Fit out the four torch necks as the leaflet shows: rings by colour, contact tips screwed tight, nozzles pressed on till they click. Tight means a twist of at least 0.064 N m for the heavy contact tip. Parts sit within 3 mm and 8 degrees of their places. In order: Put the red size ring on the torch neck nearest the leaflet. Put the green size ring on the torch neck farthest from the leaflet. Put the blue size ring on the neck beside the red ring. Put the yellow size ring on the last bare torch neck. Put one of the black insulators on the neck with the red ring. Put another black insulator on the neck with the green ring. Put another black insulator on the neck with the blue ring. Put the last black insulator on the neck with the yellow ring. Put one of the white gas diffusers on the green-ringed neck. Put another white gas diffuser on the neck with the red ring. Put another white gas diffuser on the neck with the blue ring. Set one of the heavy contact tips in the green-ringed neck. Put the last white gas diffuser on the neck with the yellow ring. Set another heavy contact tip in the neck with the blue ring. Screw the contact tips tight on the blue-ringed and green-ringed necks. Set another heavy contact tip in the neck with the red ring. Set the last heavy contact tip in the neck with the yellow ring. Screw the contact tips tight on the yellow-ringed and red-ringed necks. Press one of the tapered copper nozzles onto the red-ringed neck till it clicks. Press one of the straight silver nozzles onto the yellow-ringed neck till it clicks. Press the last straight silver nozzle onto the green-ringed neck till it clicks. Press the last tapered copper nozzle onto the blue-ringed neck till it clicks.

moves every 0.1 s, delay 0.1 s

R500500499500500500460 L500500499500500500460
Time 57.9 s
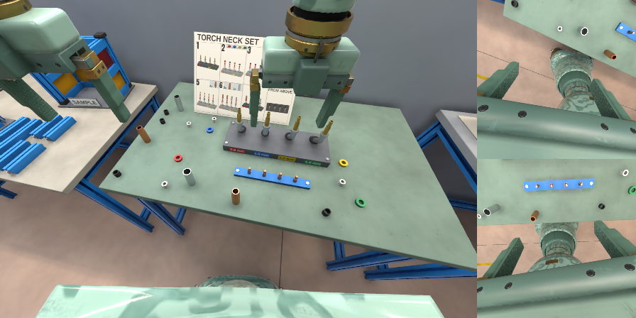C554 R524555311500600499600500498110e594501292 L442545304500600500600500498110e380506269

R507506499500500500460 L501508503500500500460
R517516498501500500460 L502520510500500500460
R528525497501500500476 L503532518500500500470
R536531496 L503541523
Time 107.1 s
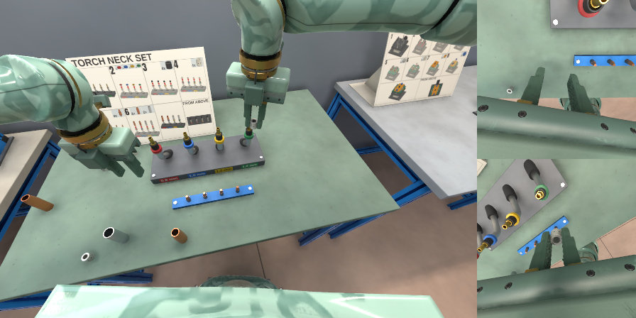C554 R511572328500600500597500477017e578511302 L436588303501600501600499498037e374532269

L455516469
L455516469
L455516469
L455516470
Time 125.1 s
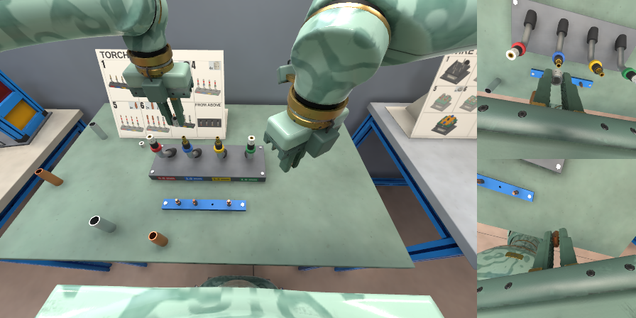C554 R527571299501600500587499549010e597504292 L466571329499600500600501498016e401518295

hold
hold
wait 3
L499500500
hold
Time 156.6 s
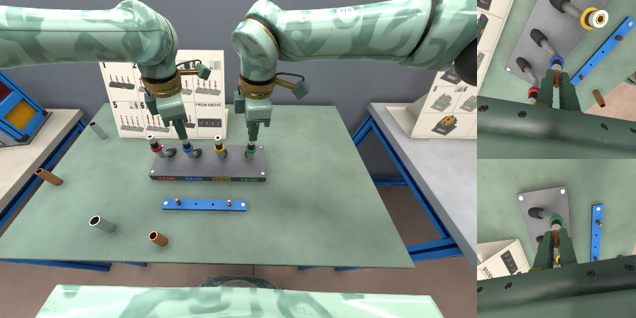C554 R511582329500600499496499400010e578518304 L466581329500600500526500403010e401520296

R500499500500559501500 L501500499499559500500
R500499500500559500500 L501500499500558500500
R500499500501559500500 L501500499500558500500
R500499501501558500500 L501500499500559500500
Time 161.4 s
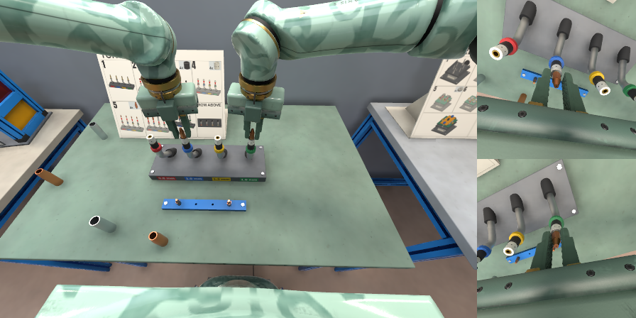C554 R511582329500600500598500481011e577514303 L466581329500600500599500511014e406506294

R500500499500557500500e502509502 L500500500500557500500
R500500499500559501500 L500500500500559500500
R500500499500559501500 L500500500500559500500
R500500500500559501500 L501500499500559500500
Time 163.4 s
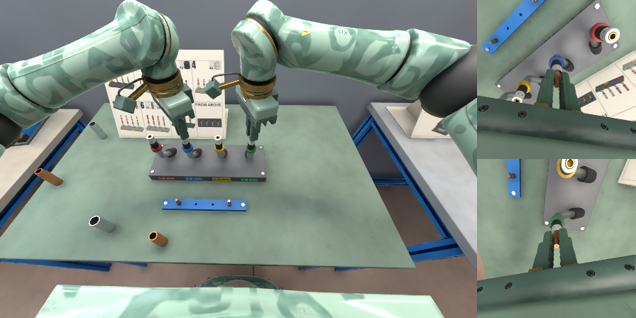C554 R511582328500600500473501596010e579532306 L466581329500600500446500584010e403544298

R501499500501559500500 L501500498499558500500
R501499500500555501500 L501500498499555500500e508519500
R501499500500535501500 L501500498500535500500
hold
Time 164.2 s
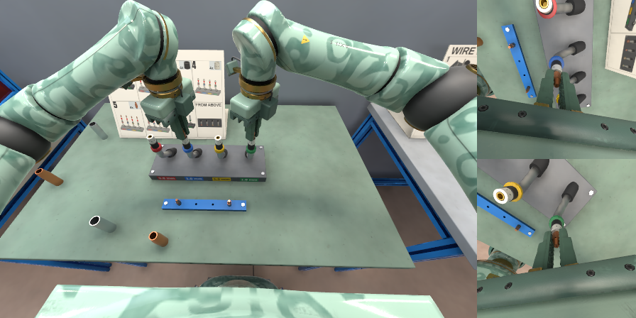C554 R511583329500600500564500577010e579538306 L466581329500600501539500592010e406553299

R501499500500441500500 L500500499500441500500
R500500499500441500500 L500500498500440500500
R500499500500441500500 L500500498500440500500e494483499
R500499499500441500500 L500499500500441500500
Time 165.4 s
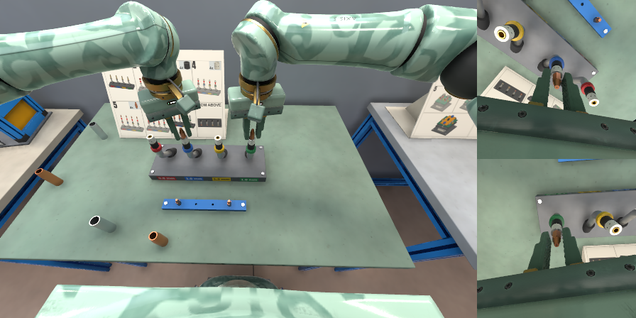C554 R511583329500600500403500474019e579522305 L466581329500600500416500446019e401530298

R500499499500441500500e500495499 L500499500500441500500
R500499500500442500500 L500499500500442500500
R500500500500442500500 L500499499500442500500
R500499500500441500500 L500499499500442500500
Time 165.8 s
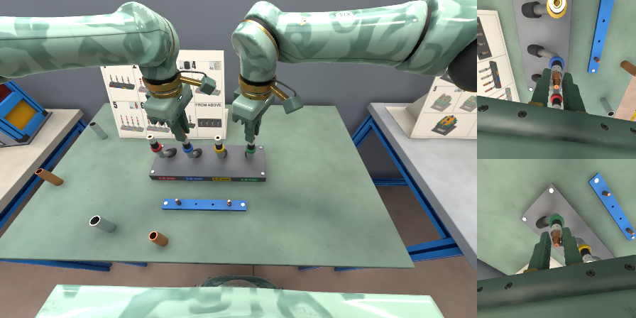C554 R511583329500600500458500409019e578520305 L466581329500600500487500401019e401522297

R500499499500441500500 L500499499500442500500
R500499499500442500500 L500499500500441500500
R500500499500442500500 L500499500500441500500
R500500500500442500500 L500499499501442500500
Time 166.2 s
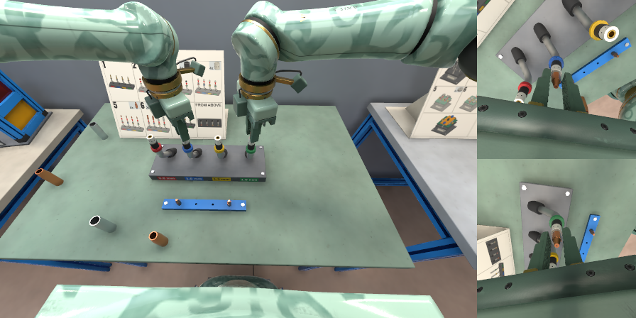C554 R511583329500600500543500410019e578516304 L466581329500600500568500426019e403514296

R500499500500441500500 L500499499501442500500
R500499499500445500500 L500499499500446500500
R500500499500466500500 L500499500500466499500
R500499500500492500481 L500499500500492500481
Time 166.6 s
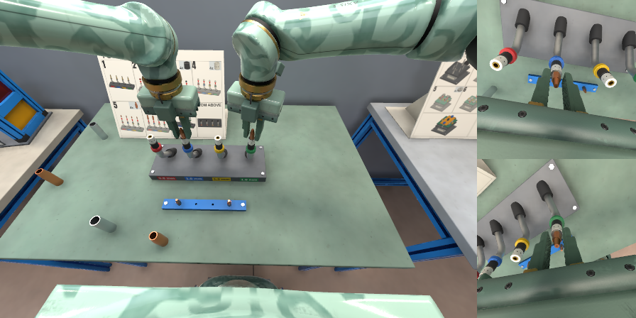C554 R511583329500600500596500473019e577514303 L466581329500600500600500502019e406507294

R500499500500523500500 L500499499500523500500
R500499499500546500500 L500499499500546500500
R500500499500557500500 L500499499500557500500
R500499499500559500500 L500499499500560500500
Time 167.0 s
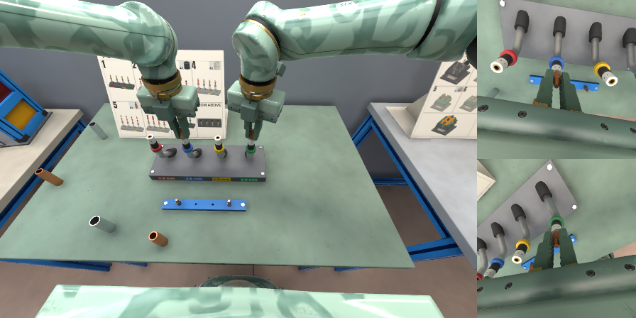C554 R511583329500600500587500451010e577514303 L466581329500600500598500479012e404509294

R500499499500560500500 L500499499500559500500
R500499500500560500500e502509502 L500500499500559500500
R500499500501559501500 L500500499500559500500
R500499500501559501500 L500500499499559500500
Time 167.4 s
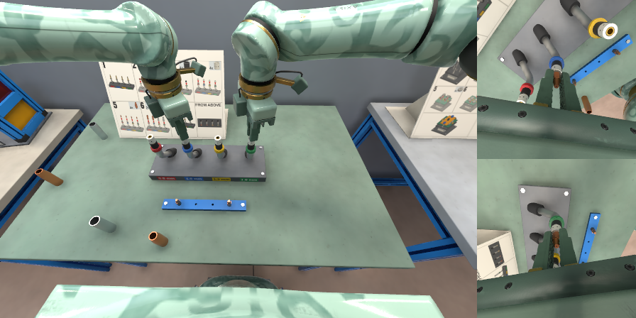C554 R511583329500600500527499404010e578517304 L466581329500600500555500417012e402518296

R500499500500559500500 L500500499499559500500
R500499500500559500500 L500500499500559500500
R500499501501559500500 L500500499500559500500
R500499501501559500500 L501500499500559500500
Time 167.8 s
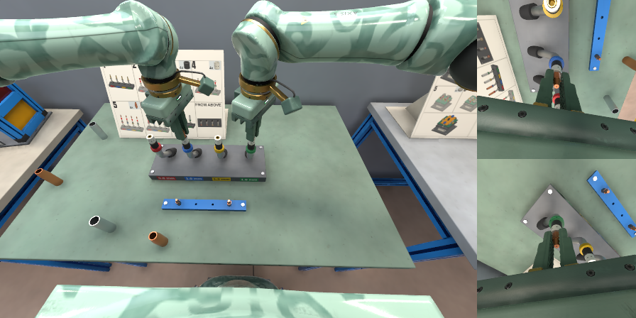C554 R511583329500600499444500417010e578520305 L466581329500600500470500404012e401525297

R500499501501559500500 L501500499500559500500
R500499501501559500500 L501500499500559500500
R500499501501559501500 L501500499499559500500
R500499501501559501500 L501500499499559500500
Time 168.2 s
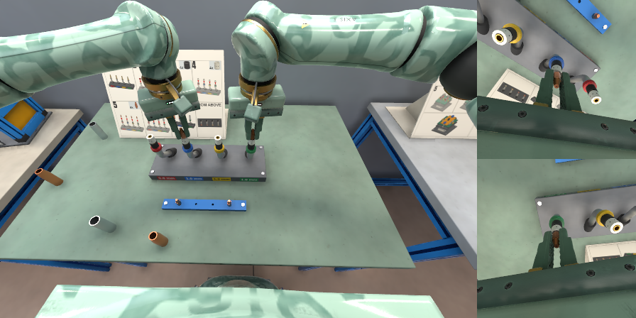C554 R511583328500600499400500502010e579524305 L466581329500600500404500472012e401533298

R501499501500559500500e502514501 L501500499500559500500
R501499501500559500500 L501500499500559500500
R501499501500560500500 L501500498499559500500
R501499501500556500500 L501500498499555500500
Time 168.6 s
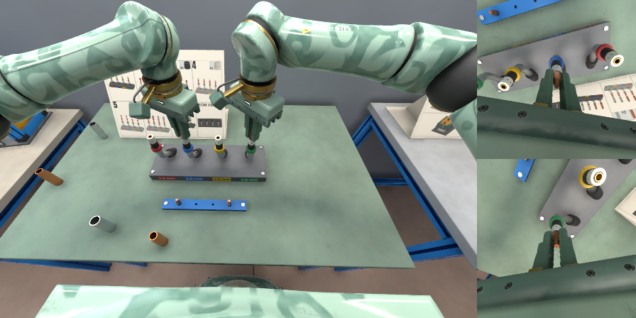C554 R511583329500600500437500578010e579529306 L466581329500600500418500557012e402541298

R501499501501535500500 L501500499500534500500
L501500499500512500500
hold
R501499500500500500500
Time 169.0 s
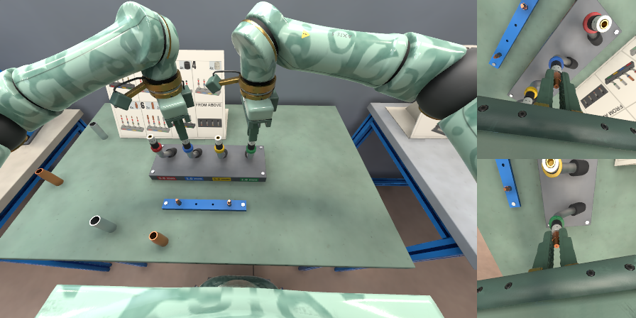C554 R511583329500600500486500599010e579532306 L466581329500600500457500590011e403545299

R501499500500503500500 L501500499500504500500
R501499500500521500500 L501500499500521500500
R501499500500540500500 L502500499499540500500
R501499500500549500500 L502500499499550500500e507518501
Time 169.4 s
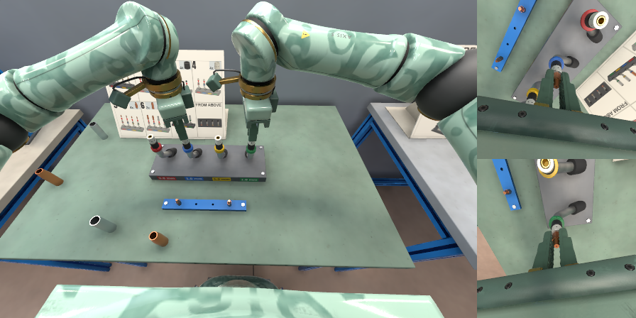C554 R511583329500600500499500600010e579533306 L466581329500600500469500595010e403546299

R501499500500548500500 L502500498500548500500
R501499500501530500500 L502500498500530500500
R501499500501511500500 L502500498500511499500
hold
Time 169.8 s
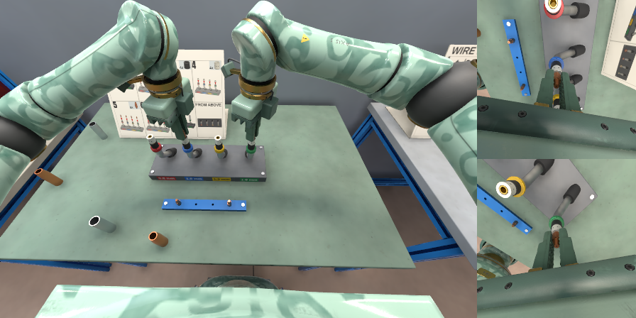C554 R511583329500600500557500582010e579537306 L466581329499600501530500595010e406552299

L502499498499501500500
hold
hold
R501499500500476500510 L502500498500476499510
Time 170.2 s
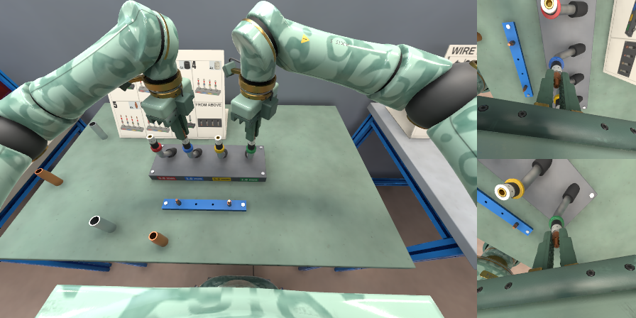C554 R511583329500600500559500581010e579537306 L466581329499600500532500595010e406552299

R501499500500453500509 L502500498500453499509
R501499500500444500500 L500499499500444500500e494483500
R500499499501444500500 L499499500500443500500
R500500499501444500500 L499499500500443500500
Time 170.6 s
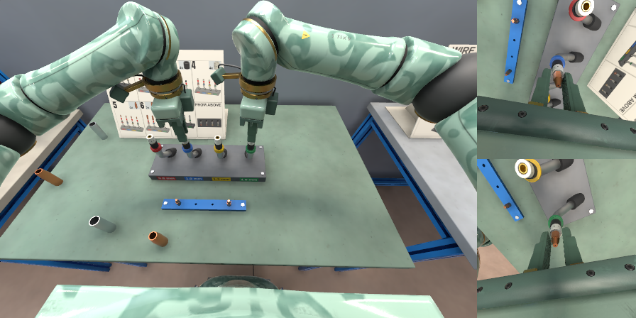C554 R511583329500600500508500600019e579533306 L466581329500600500479500598019e403547299

R500499499500444500500 L500499500501444500500
R500499499500444499500 L500499499501444500500
R500499499500443500500 L500499499500444500500
R500499499500443500500 L500499500500444500500
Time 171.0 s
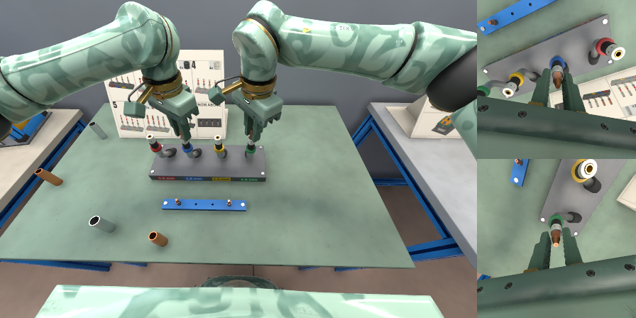C554 R511583329500600500432500573019e579528306 L466581329500600500413500549019e401539298

R500500500500448500500 L500499500501448500500
R500499500501467500500 L500499499501467500500
R500499499500492500481 L500499499500492500481
R500499499500520500500 L500499500500520500500
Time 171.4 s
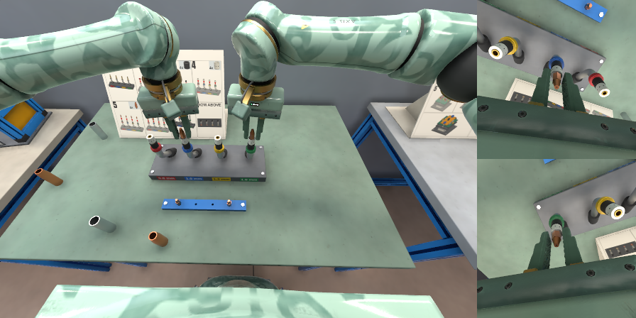C554 R511583329500600500401500511019e579524305 L466581329500600500402500481019e401532298

R500500500500541500500 L500500500500541500500
R500500500500550500500e501513501 L501500500500550500500e502520501
R500500500500548500500 L501500500500549500500
R500500500500531501500 L501500500500532500500
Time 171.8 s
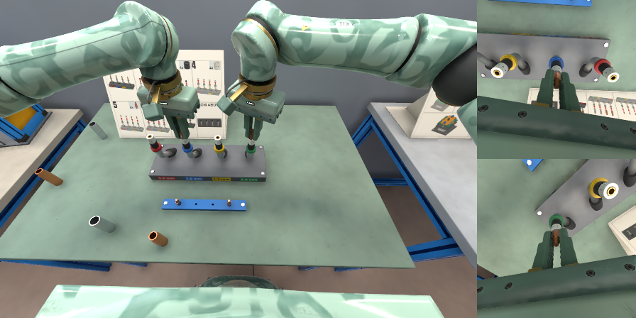C554 R511583329500600500412500548011e579527306 L466581329500600500402500519011e401537298

R500500500501512501500
hold
hold
R500500500500515500500 L501500499500515500500
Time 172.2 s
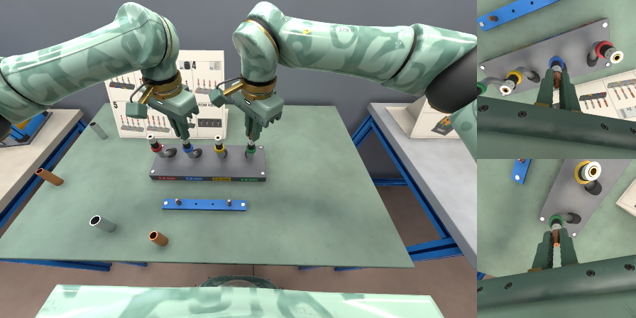C554 R511583329500600500435500576011e579529306 L466581329500600500415500553010e402540298

R500500500500529500500 L501500499499530500500
R500500500500535500500 L501500499499536500500
R499500500500533501500 L502500499500533499500
R499500500500521500500 L502500499500521499500
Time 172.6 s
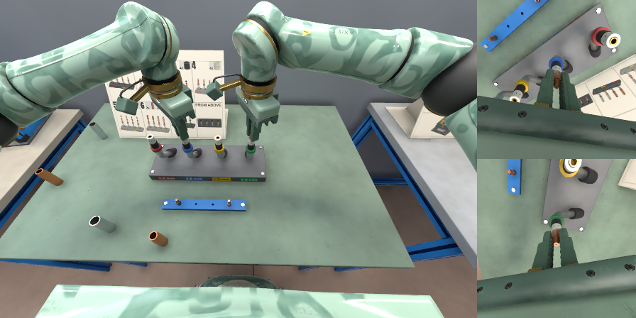C554 R511583329500600500464500593011e579531306 L466581329499600500438500578010e402543299

L502499499500509500500
hold
hold
L502499499500522499500
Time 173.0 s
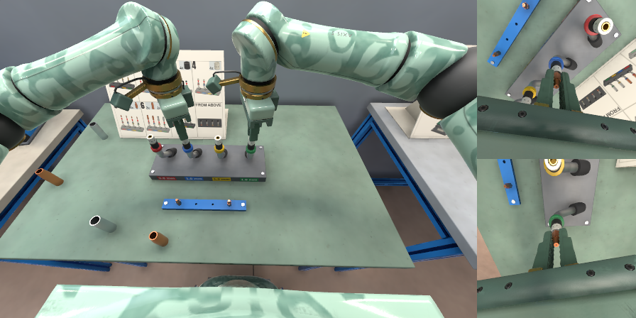C554 R511583329501600499482501598010e579532306 L466581329499600500453500588010e403545299

L502499499499544499500
L502499499499553500500e507520501
L501500498500550500500
L501500498500532499500
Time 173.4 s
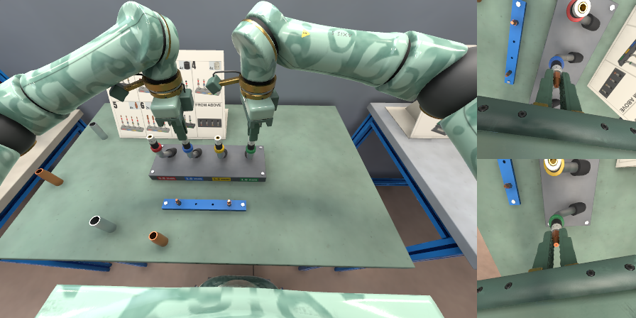C554 R511583329500600499482501598010e579532306 L466581329500600500500500600012e404549299

hold
L501500499499503500500
hold
hold
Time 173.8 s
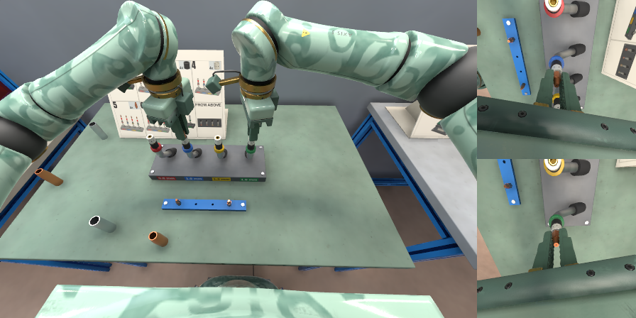C554 R511583329501600499482501598010e579532306 L466581329500600500528500596011e405552299

R500500500501500501517 L500500499500500500516
hold
R500500500500500500500
hold
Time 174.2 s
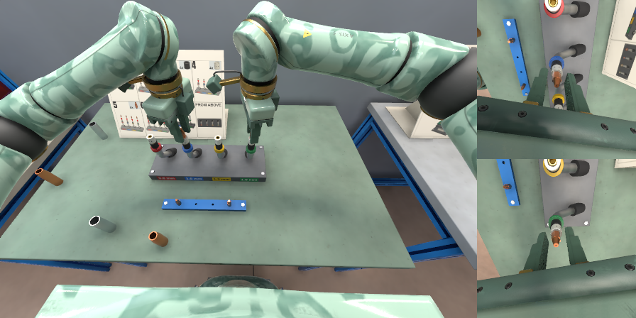C554 R511583329500600500482500598027e579532306 L466581329500600500528500596027e405552299

R500498499 L500498499
R500494499 L500494499
R500489499 L500488499
R500481499500499500500 L500478499500499500500
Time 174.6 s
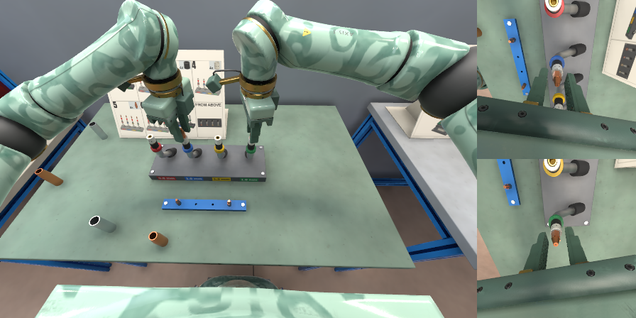C554 R511582329500600500482500598027e579531306 L466581329500600500528500596027e405551299

R499473497500495500500 L499470496500494500500
R495472490500480500500 L497470487500477500500
R491478483500463500500 L494479477500459500500
R489494479500452500500 L491499471500449500500
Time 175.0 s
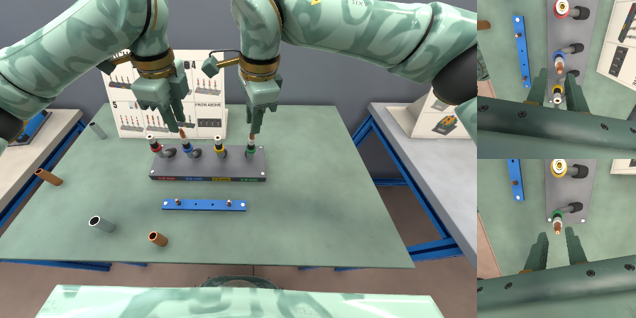C554 R510572327500600500470500595027e578524305 L466570327500600500514500599027e403540299

R488510478500447500500 L491519468500445499500
R488521478500446500500 L491533468500444499500
R488527478500447500500 L492540469500445500500
R488531477501447500500 L493545471499449500500e484518487
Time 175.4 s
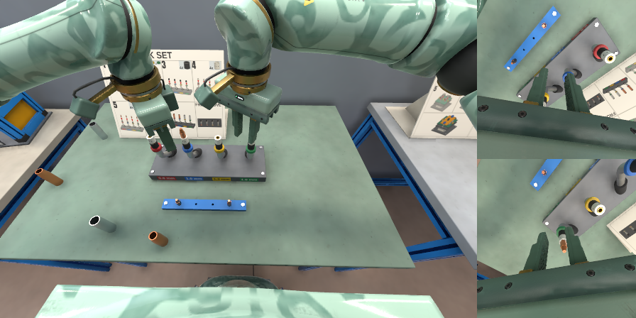C554 R505575318500600500412500548027e576522305 L462576314500600501439500579027e394535293

R488534477500446500500 L493548474499454500500
R488538478500446500500 L494550478500461500500
R488541478500447500500 L495549482500469500500
R489543479500450500500 L497542487500480500500
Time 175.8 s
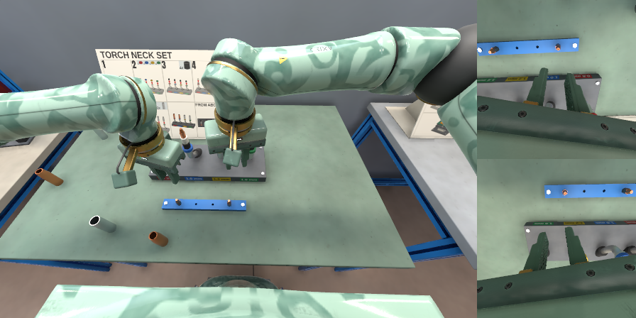C554 R500590309500600500405500470027e572527307 L459596303500600500402500522027e388544288

R490544480500455500500 L498532493500489500500
R493538485500467500500 L499517497
R496528491500480501500 L500505499
R498515496500491501500
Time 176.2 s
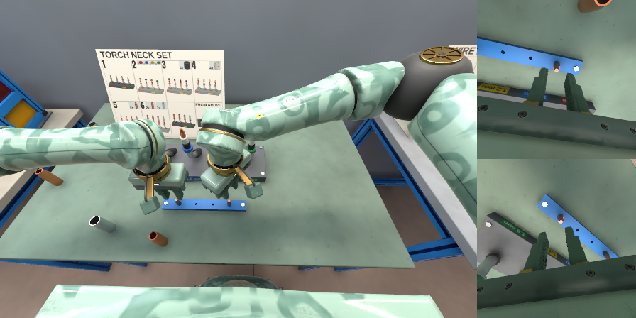C554 R496608300501600500442500418027e565534308 L458611300500600499400500501027e387552285

hold
hold
hold
R500513498500500500500 L500513500
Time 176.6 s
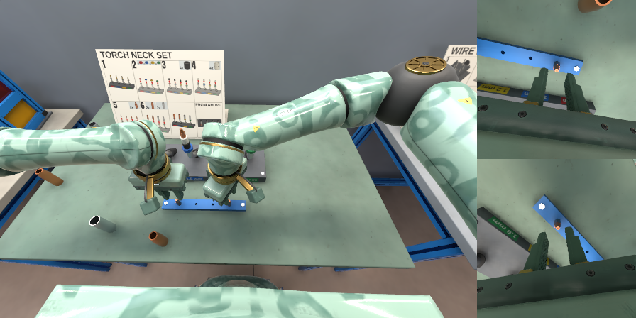C554 R495612300500600500449500414027e564537308 L458611300500600500400500502027e387552285

R500526497 L500526500
R500527498 L499526500
R500519499 L500519499
R501511499 L500511499
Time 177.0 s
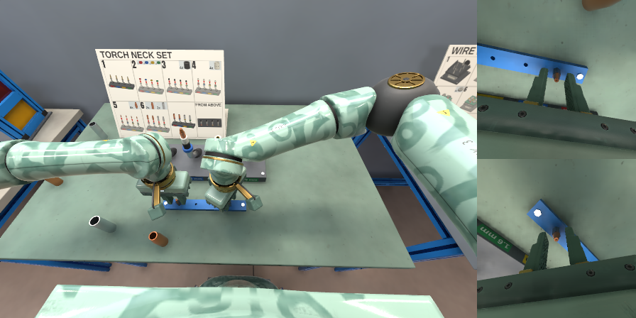C554 R495621299500600500449500414027e563542308 L458620300500600499400500502027e388557284

R500505499500500500494 L500505499501500500494
hold
R500500500
hold
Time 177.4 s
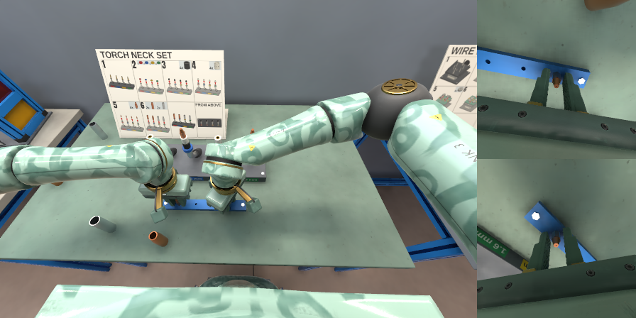C554 R495623299500600500449500414021e563544307 L458622300500600500400500502021e388559283

R501499500501500500479 L500499500500500500479
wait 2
R500500499
hold
R500498499
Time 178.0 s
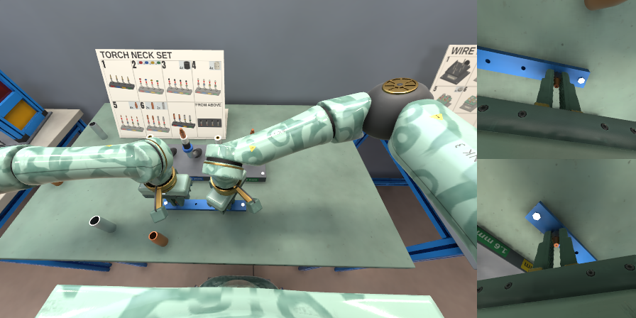C554 R495623299500600500449500414010e563544307 L458622300500600500400500502010e388559283

R500496500
R500494500 L500498499
R500491500 L500496499
R500484499 L500493500
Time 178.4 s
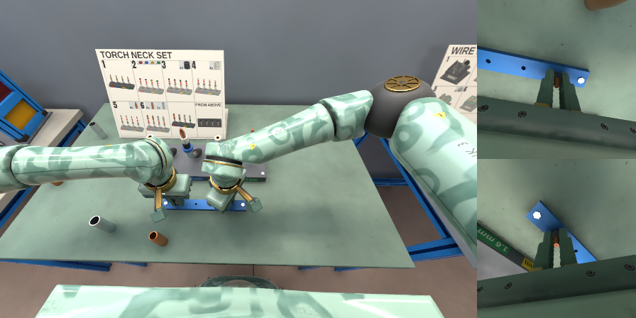C554 R495622299500600500449500414010e563543308 L458622300500600500400500502010e388559283

R501476500499499500500 L500489500
R505466504499494500500 L500479500500499500500
R509457508500486500500 L500469501500496500500
R513455514500477500500e517467497 L499457504500487500500
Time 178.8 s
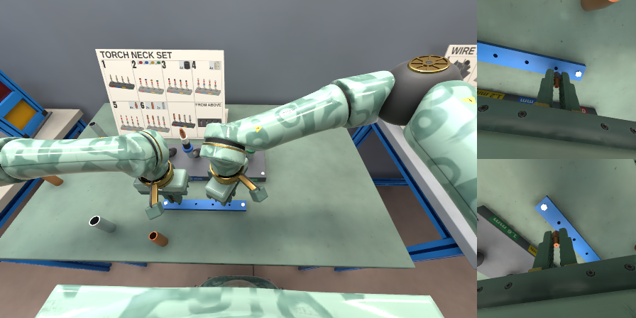C554 R496612300500600500452500412010e565536308 L458616300500600500400500501010e387555284

R515456519500468499500e518467495 L497450507500476500500
R516459524500459499500 L494449512499461500500
R513462527500452499500 L492453516499450500500
R507467528500448499500 L492461518499444501500
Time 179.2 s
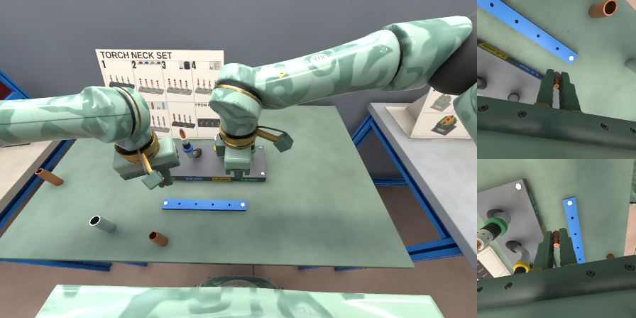C554 R503592309500600500506500400010e573522306 L456594304501600500409501458010e385541285

R501471526500447499500 L492469519500442501500
R493475524500447500500 L491475519500442500500
R485477523500447500500 L491478519500442500500
R477480522500447500500 L491482518500442500500
